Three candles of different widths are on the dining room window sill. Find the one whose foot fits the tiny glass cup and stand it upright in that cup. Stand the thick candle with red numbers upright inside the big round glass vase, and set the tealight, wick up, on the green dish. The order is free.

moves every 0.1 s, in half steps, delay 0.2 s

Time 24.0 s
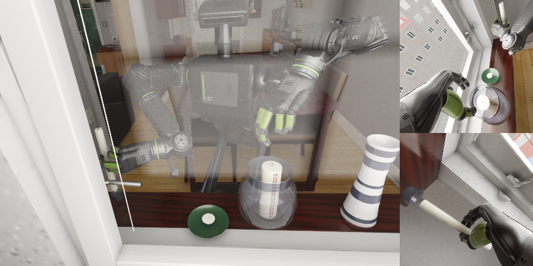C529 R423597396407500538462500407015t515531624i523561626m505561625r490543556l478542551e441555453 L538571370500600500582500557051t515486625i524420626m507420626r490460566l479461559e615529432

hold
R498500504
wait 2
R499498502
hold
Rt501523492i498486495
R500502500
R503506499
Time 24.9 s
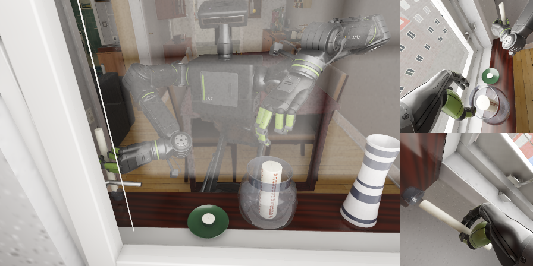C529 R422597395407500538462500407015t515531624i523561626m505561625r490543556l478542551e441556453 L538571370500600500582500557051t515486625i524420626m507420626r490460566l479461559e615529432

R503506499501500498500
R501504498e499512497
R501506498e496514500
R499508502e499514497
R498510504
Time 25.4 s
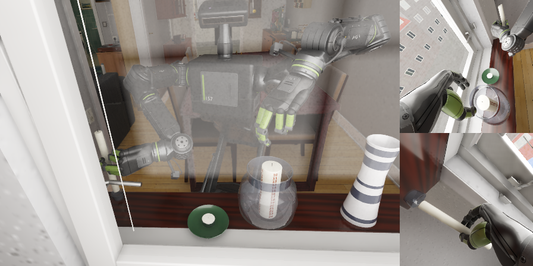C529 R423599394407501538462501407015t514531624i523561625m505561625r490543556l478542551e441558453 L538571370500600500582500557051t515486625i524420626m507420626r490460566l479461559e615529432

R499508502
R499508502
R499508502e496516500
R501508503
R498510504
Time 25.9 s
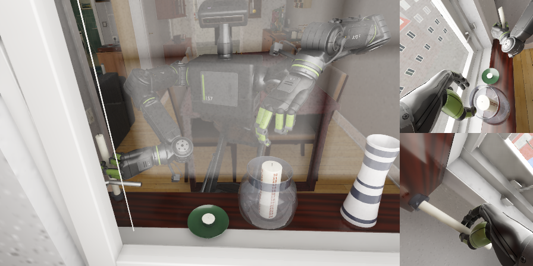C529 R423602394407501538462501407015t514531624i523561625m505561625r490543556l478542551e441561452 L538571370500600500582500557051t515486625i524420626m507420626r490460566l479461559e615529432

R498508504
R498508504
R501508503
R499508502
R498498504
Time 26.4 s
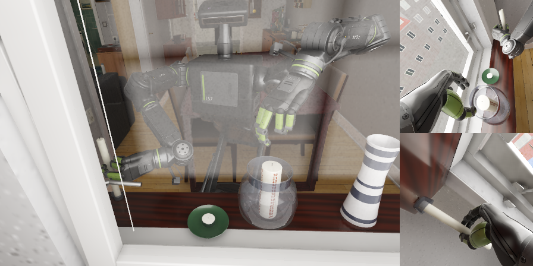C529 R423605394407501538462501407015t514531624i523561625m505561625r490543556l478542551e441563452 L538571370500600500582500557051t515486625i524420626m507420626r490460566l479461559e615529432

R498496504
hold
hold
hold
hold
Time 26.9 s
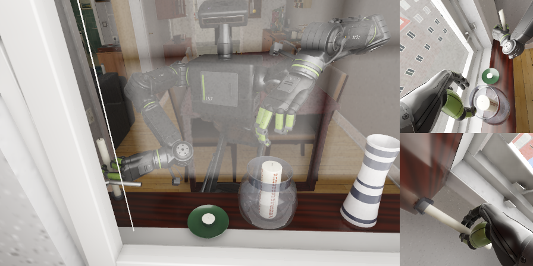C529 R423605394407501538462501407015t514530624i523561625m505561625r490543556l478542551e441563452 L538571370500600500582500557051t515486625i524420626m507420626r490460566l479461559e615529432

Rt502518494i499490496m500491496
R499498502t501506499i500497499m500497499
Rt500499500i500501500m500501500
Rt500497500i500503500m500503500
Rt500496500i499505500m500505500
Rt501492500i500511500m500510500r500498504l500499504
Rt501494500i500508500m501508500l500499503
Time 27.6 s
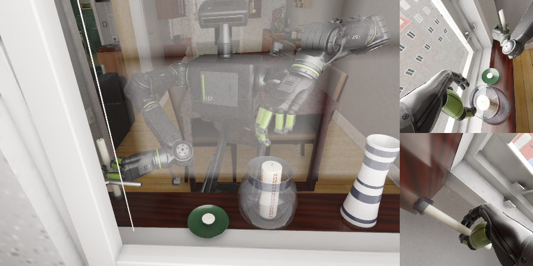C529 R423605394407501538462501407022t514527624i523564625m505564625r490543556l478542551e441563452 L538571370500600500582500557051t515486625i524420626m507420626r490460566l479461559e615529432

Rt501497500i501504500r500498507l501498505
Rr500500504l500500503
Rr500500504l500500503
R504498502
R515498496r500500502l501500502e508510497
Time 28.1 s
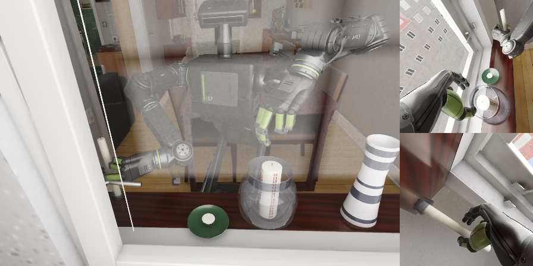C529 R423605394407501538462501407036t515521624i524571625m506572625r490541563l478540557e441563452 L538571370500600500582500557051t515486625i524420626m507420626r490460566l479461559e615529432

R529498492e514522494
R535496492r500499501e518528491
R535496497r500499501l500499501e516520494
R532492516e518490495
R531490542e524444501
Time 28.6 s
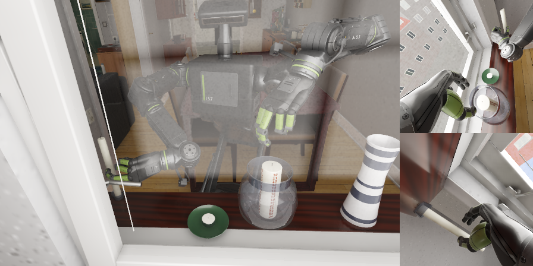C529 R430605392407501538462501407036t515521624i524571625m506572625r490540566l479540559e444568450 L538571370500600500582500557051t515486625i524420626m507420626r490460566l479461559e615529432

R520490570e526416506
R513496588e526416510
R510498598e529422514
R512502599e531436513
R512504590e531452510
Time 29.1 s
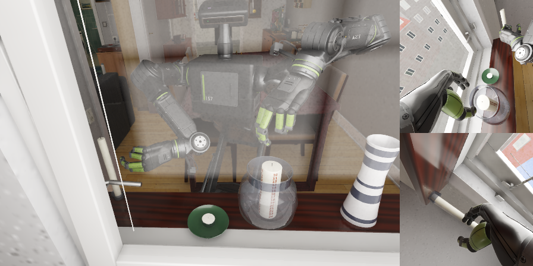C529 R436604410407501537463501407036t515521624i524571625m506572625r490540566l478539559e451549452 L538571370500600500582500557051t515486625i524420626m507420626r490460566l479461559e615529432

R511502579e527464509
R507502559e522476506
R504502542e516486503
R502500523
hold
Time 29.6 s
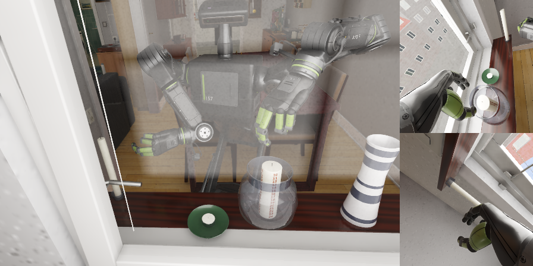C529 R439605428407501537463501407036t515521624i524571625m506572625r490540566l478539559e457540454 L538571370500600500582500557051t515486625i524420626m507420626r490460566l479461559e615529431

hold
hold
hold
hold
hold
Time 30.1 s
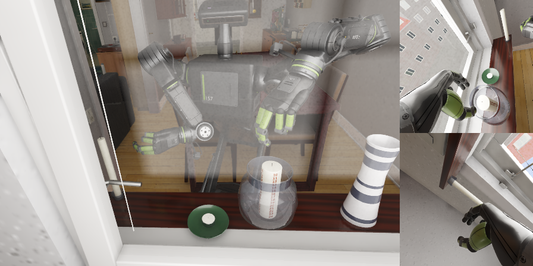C529 R439605429407501538462501407036t515521624i524571625m506572625r490540566l478539559e457540454 L538571370500600500582500557051t515486625i524420626m507420626r490460566l479461559e615529431

hold
hold
hold
hold
hold
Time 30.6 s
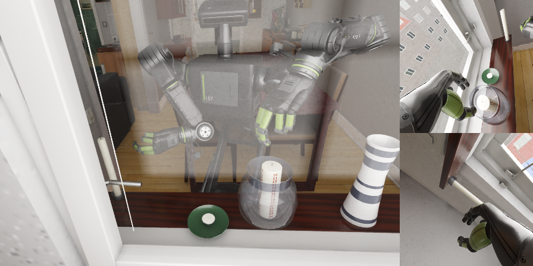C529 R439605429407501538462501407036t515521624i524571625m506572625r490540566l478539559e457540454 L538571370500600500582500557051t515486625i524420626m507420626r490460566l479461559e615529431

done
